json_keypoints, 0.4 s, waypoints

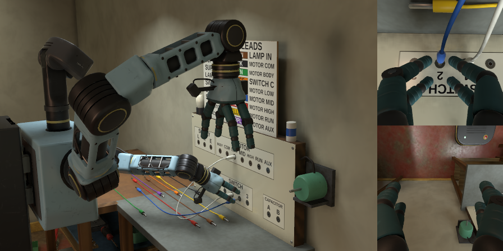R 320 -420 443, 0 0 -100, 0 100 0, 112, tips 19 -66 131, 19 66 131, -19 66 131, -19 -66 131. L 664 103 87, 80 0 -60, 0 100 0, 23, tips 18 20 131, 19 -19 131, -19 -19 131, -19 19 131. Base. Camera -236 -1310 691, 45 87 -20, 88 -47 -3
{"right": {"points": [320.6, -419.9, 563.2, 320.3, -485.6, 443.1, 320.3, -353.9, 443.3], "thumb": [18.6, -65.9, 131.1], "index": [18.6, 65.7, 131.2], "middle": [-18.6, 65.7, 131.2], "ring": [-18.6, -65.7, 131.2]}, "left": {"points": [568.0, 102.6, 159.3, 663.8, 123.9, 87.0, 663.8, 81.1, 87.0], "thumb": [18.5, 19.5, 130.9], "index": [18.6, -19.5, 131.2], "middle": [-18.6, -18.7, 130.6], "ring": [-18.6, 18.9, 130.7]}, "base": [0.0, 0.0, 0.000]}

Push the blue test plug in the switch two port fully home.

{"right": {"points": [320.5, -419.9, 563.3, 320.3, -485.4, 443.1, 320.3, -353.7, 443.5]}, "left": {"points": [538.4, 102.9, 127.8, 649.7, 123.5, 82.5, 649.4, 80.7, 82.5], "thumb": [18.4, 20.3, 130.8], "middle": [-18.6, -18.1, 130.5], "ring": [-18.6, 18.1, 130.6]}, "base": [0.0, 0.1, 0.000]}
